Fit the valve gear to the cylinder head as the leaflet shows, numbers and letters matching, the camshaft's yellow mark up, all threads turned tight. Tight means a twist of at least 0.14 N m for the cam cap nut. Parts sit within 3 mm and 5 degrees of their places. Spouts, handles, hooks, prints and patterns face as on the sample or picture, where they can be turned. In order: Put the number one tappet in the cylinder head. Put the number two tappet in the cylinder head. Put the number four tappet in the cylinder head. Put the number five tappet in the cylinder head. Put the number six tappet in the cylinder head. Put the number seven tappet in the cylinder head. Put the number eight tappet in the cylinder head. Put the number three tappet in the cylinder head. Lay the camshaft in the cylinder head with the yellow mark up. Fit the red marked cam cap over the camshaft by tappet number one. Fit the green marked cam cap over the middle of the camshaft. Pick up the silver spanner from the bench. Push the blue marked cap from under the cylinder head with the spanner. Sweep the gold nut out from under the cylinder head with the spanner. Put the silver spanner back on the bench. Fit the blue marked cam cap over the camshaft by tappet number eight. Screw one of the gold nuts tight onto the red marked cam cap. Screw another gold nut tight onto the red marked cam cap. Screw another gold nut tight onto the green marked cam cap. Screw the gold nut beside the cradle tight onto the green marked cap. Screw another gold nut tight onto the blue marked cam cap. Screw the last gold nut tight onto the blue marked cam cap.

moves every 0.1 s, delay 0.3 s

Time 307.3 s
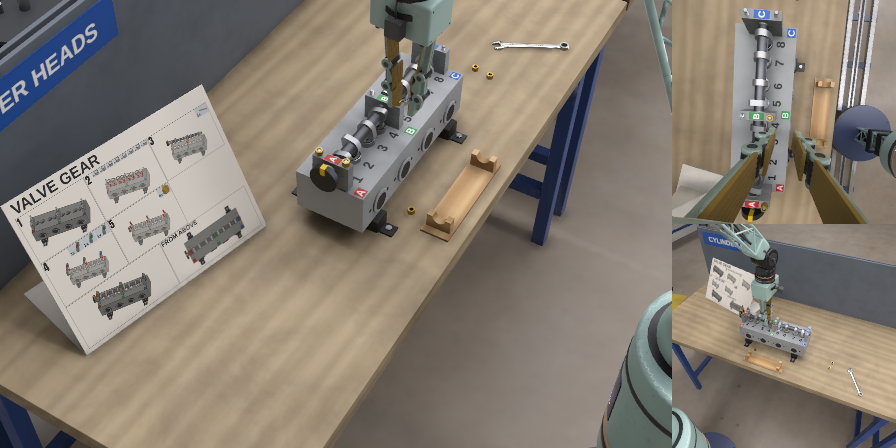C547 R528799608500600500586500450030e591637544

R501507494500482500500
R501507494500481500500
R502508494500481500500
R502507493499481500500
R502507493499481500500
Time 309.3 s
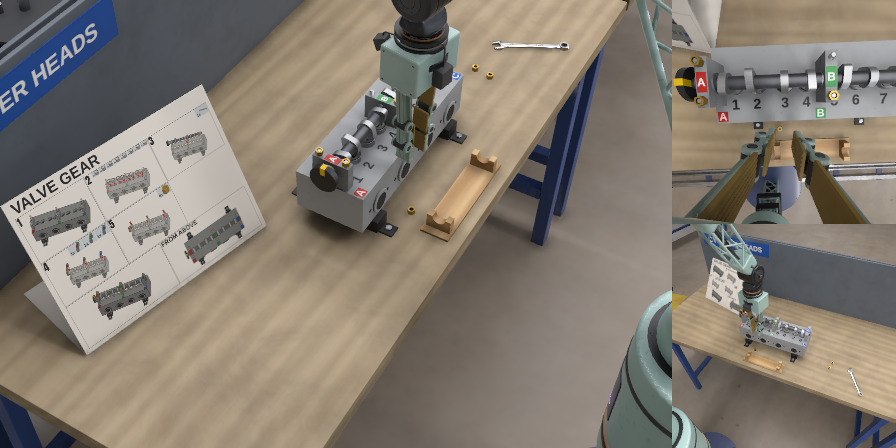C547 R532814594500600500560500580030e587638543

R501521495499486500500
R501527496499490500500
R501533498500495500500
R500535499
R499535500
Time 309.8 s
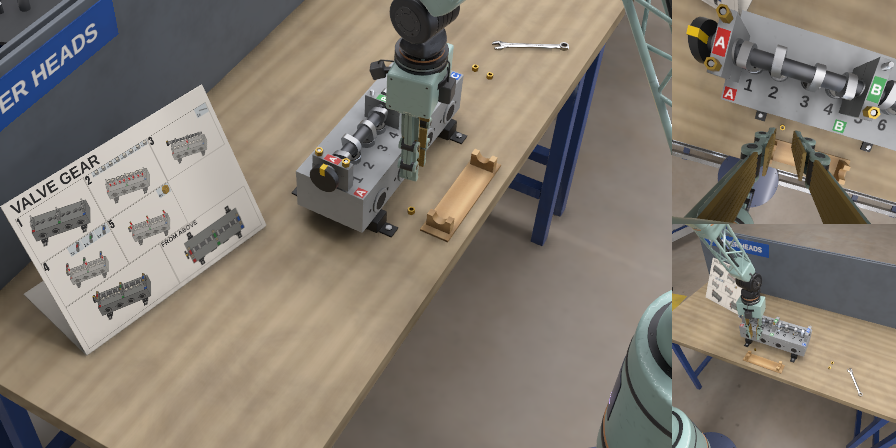C547 R532825591500600500535500594030e581642547

R500532500
R500523500
R500514501
R501506500
hold
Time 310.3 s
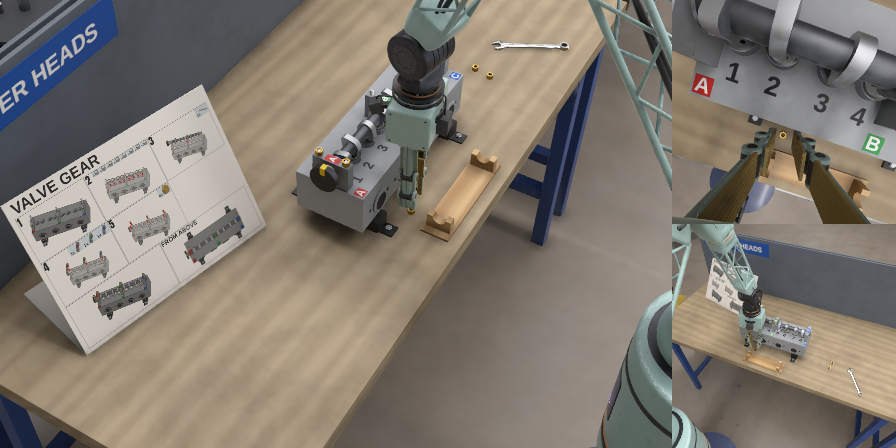C547 R532843590501600500534500594030e571652556

hold
hold
R501507499500499500500
R502513498500498500470
R501513498
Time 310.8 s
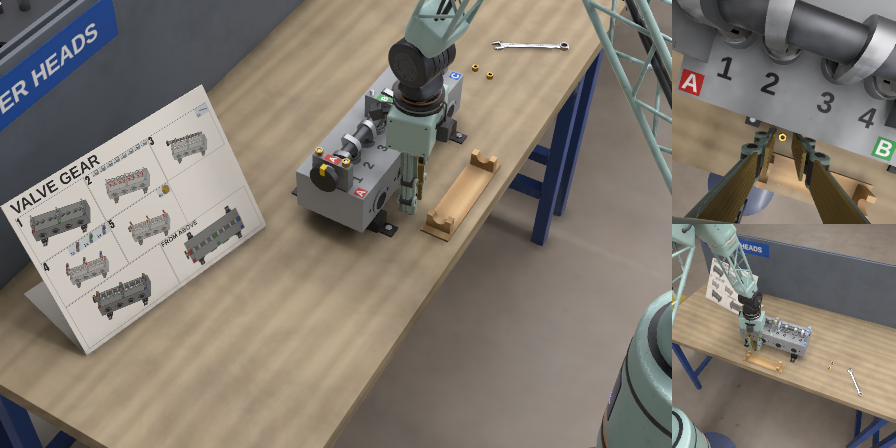C547 R532844590500600500534500594030e570653557

R500507499
hold
hold
hold
hold
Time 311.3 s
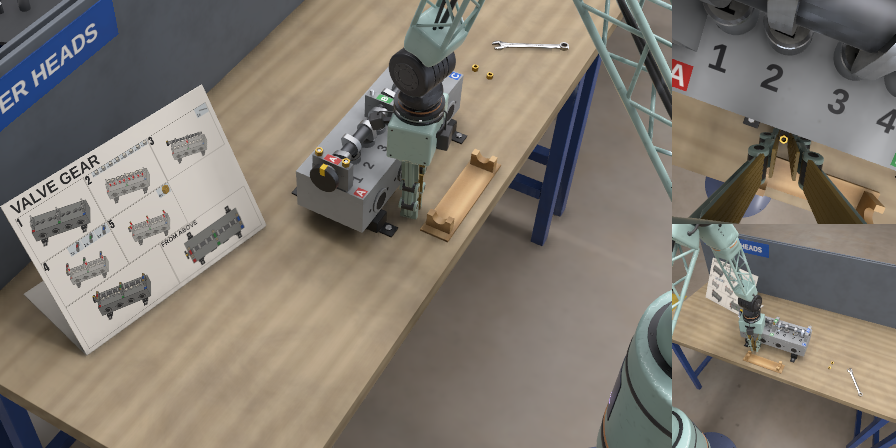C547 R533849590500600500532500595012e567656559

hold
R500495500
R500489500
R501479499
R500472500
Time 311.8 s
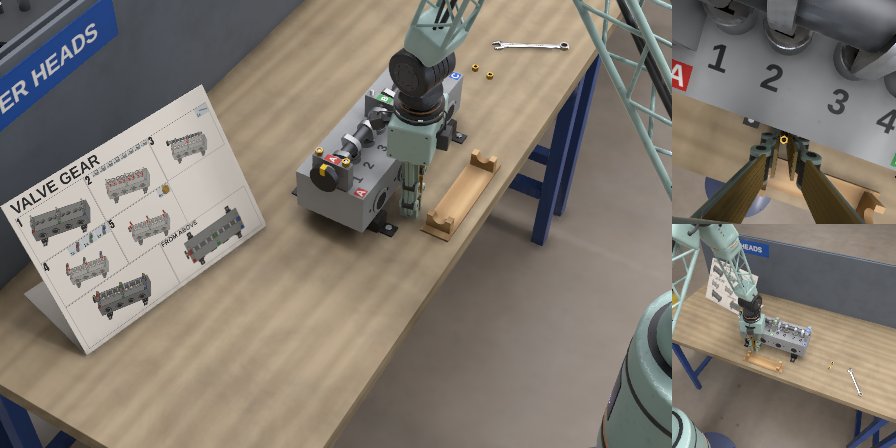C547 R533848590500600500532500595011e568655559

R500464500
R499461501499499500500
R499457502499497499500
R497456505500495499500
R496460508500491499500
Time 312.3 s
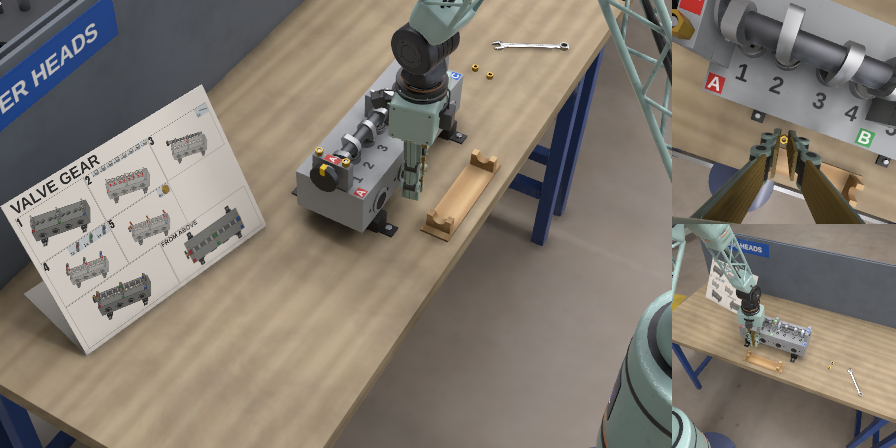C547 R533832590499600500531500595011e578645550

R494468511500487500500
R493477513499484500500
R492483514499482500500
R492486515500481500500
R492487515501481500500
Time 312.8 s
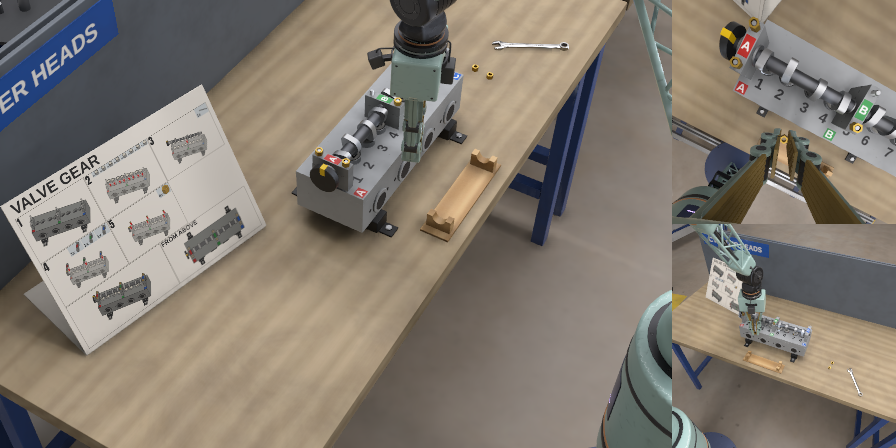C547 R531812594500600500512500599011e588638542

R492486515501482500500
R492487515501482500500
R493487514500482500500
R492487514500482500500
R492488514500482500500
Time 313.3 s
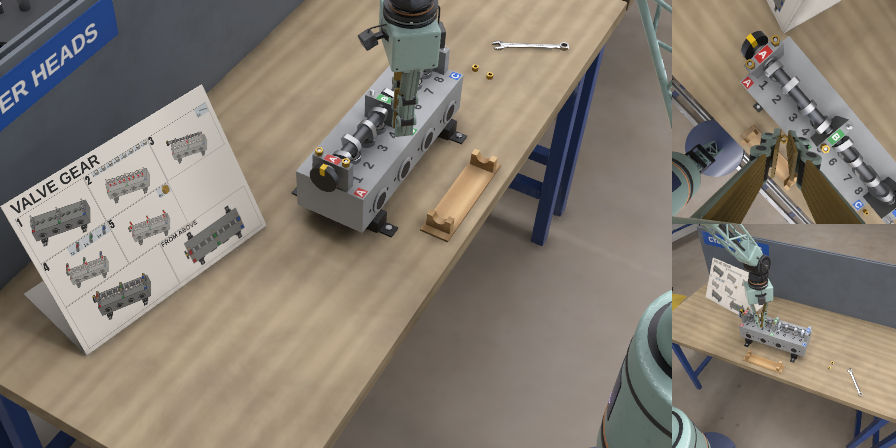C547 R527805601500600500480500598011e588638543

R492491514501482500500
R493494515501481500500
R493497514501481500500
R492498515500482501500
R492499514500482501500
